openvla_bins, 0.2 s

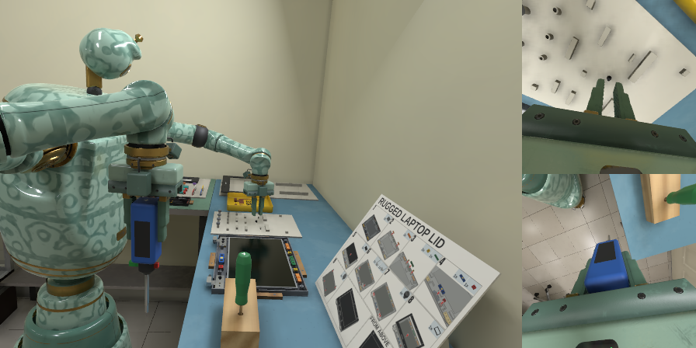R -197 101 606, -7 98 21, 100 8 -3, 42. L -15 150 1377, -7 98 21, 91 -2 41, 17. Base. Camera 488, 7 -97 -21

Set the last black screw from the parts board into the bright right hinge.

128 128 128 128 128 128 74 128 129 128 101 135 118 39 128 128 128
